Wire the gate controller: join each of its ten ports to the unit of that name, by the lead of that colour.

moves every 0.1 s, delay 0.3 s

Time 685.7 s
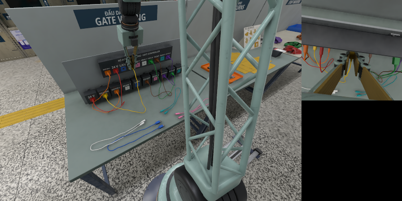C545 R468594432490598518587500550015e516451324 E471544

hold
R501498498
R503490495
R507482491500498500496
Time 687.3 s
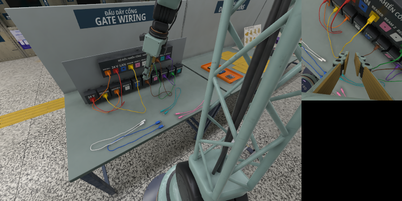C545 R497598406475596510538500593021e533444306 E471544

R531534473499473500500
R528537477499472499500
R523538481499473498500
R516536486499477498500
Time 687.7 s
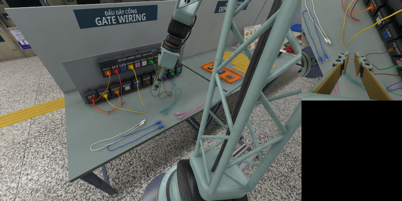C545 R510612394471596501500499600021e538445312 E471544

R510532491499481499500
R505525496499486499500
R502518499499490498500
R500509499
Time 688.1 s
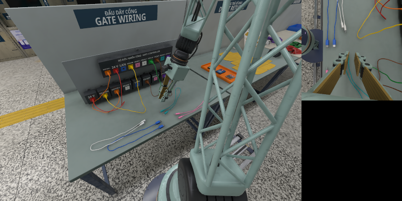C545 R520627385472595490462499593021e542450326 E471544

hold
hold
hold
R502511501500500500496
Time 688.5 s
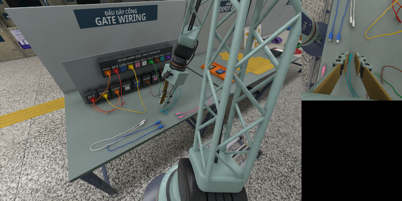C545 R522636384475595484448500585021e542454335 E471544

R503522502
R504529503
R504528501
R504523502
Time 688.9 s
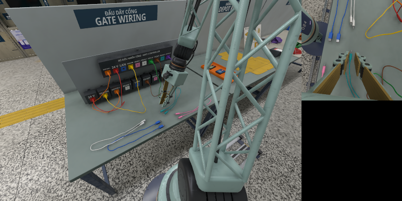C545 R522637384475596485448500585020e542455337 E471544

R502515501
R501507500
R500503501
hold
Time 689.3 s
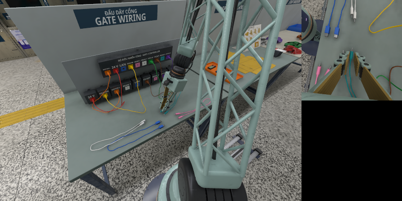C545 R524649385475595484448501585017e543461349 E471544

hold
R500500500500500500483
hold
hold
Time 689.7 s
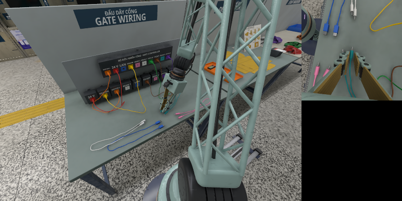C545 R524651385475596484448500585017e543462351 E471544

hold
hold
hold
hold
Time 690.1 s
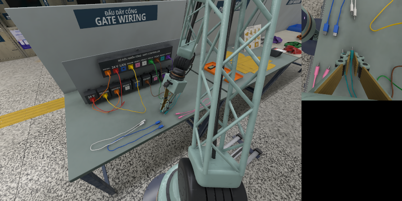C545 R524651385475596484448500585011e543462351 E471544

hold
R500489500
R500476500500501500500
R500459499500505500500
R501450502500510500500
R507445509500517500500
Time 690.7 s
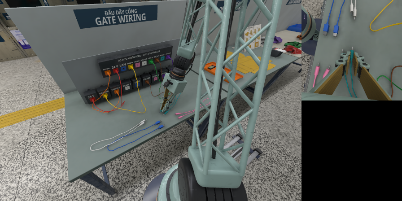C545 R524650385475596484448500585011e543461349 E471544

R514447521499523501500
R523454532498525501500
R529463541499525501500
R532470547500524500500
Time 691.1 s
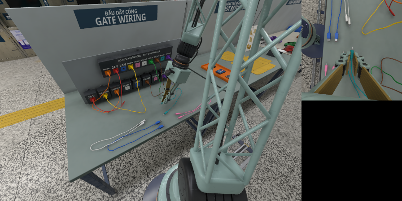C545 R525629387474596490462499592011e544451328 E471544

R534473548500523500500
R534474548501523499500
R535474548501523499500
R534474548502523499500
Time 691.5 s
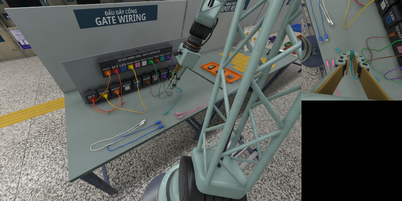C545 R536611403470596499498501600011e548448321 E471544

R535475549502523499500
R534475549502523499500
R535477550502524499500
R535481551502524499500
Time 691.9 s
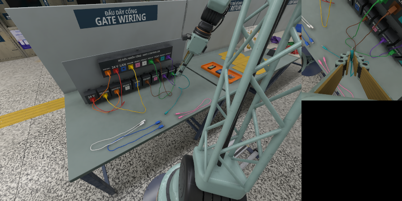C545 R552600424472596508531502595011e554450324 E471544

R536486551502524499500
R537495553502524499500
R535506552502523499500
R526525548502519499500
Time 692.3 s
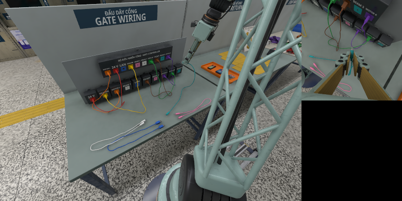C545 R566589445476596516561502579011e558453331 E471544

R516541541503514499500
R504555531503508498500
R496560522
R491562517
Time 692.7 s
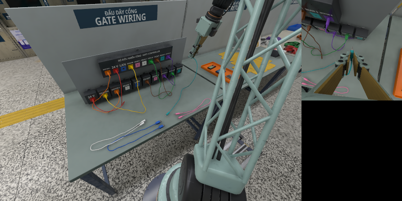C545 R581591466483596522583502556010e564461345 E471544

R491559515
R492552514
R493543512
R493531510
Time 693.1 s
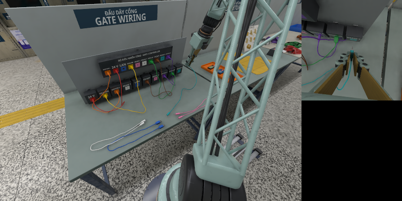C545 R580616477486596524587501550010e566471361 E471544

R494520509
R497509505
R499503501
hold
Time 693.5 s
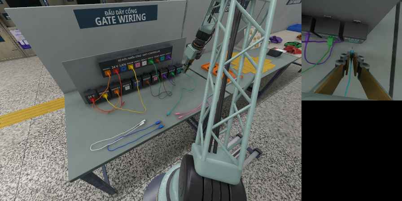C545 R577634483486596525587500550011e566480372 E471544

hold
hold
R499500503500502501500
R498501505500504501500
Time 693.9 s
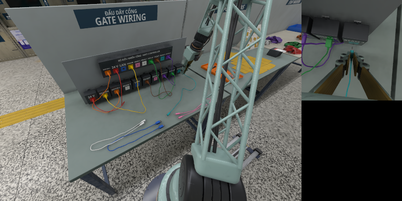C545 R576636484486596525587500550011e566481373 E471544

R497501506
R497500505
R497499505
R497500505501500500500
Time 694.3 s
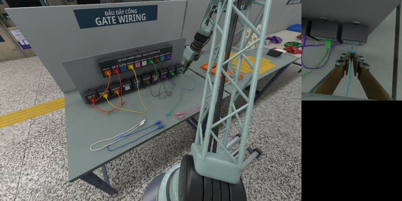C545 R576637485486596526588501547011e566482374 E471544

R496500505
R496500505501500500500
R496499506
R496499506
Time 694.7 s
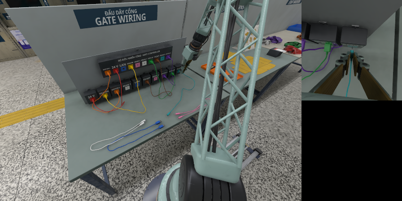C545 R574637487486596526588500547011e565483375 E471544

R495500506501500501500
R495500507502500501500
R494500509
R494499508502500501500
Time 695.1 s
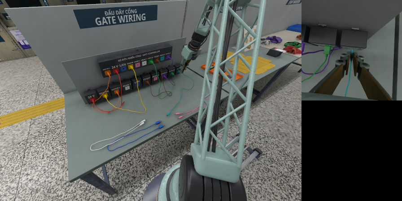C545 R573637489487596526588500547010e564484376 E471544

R495500507
hold
hold
R498500504
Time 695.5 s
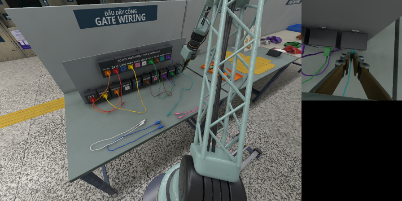C545 R572637490487596525589500546010e564484377 E471544

R499500501502500501510
R499500500
hold
hold
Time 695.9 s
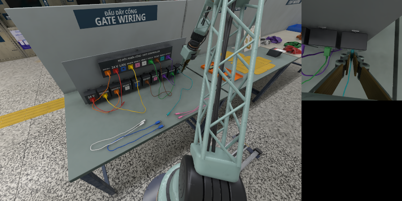C545 R572637490487596526589500546010e564484377 E471544

R501498499
R503490495
R505479491
R508464486
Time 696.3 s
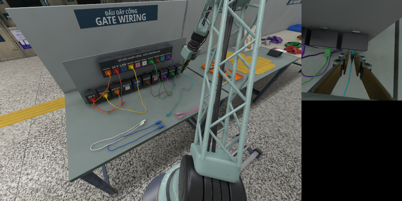C545 R572637490486595527589500546021e564484376 E471544

R510454482
R512445479
R512443478
R512444476499498500500
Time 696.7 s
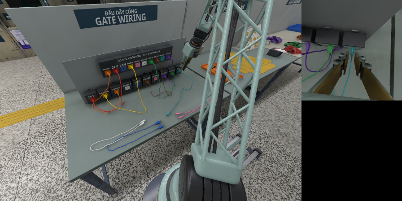C545 R574628486486595528589500546021e564478369 E471544

R509447472499495500500
R498465462498487500500
R487485451497479499500
R478505447497473499500
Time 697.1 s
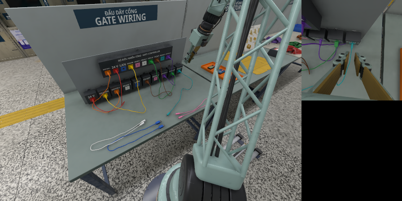C545 R579603477486595529588499547021e564466353 E471544

R474516447497471499500
R473522449497470499500
R472521448496470499500
R472521449496470499500
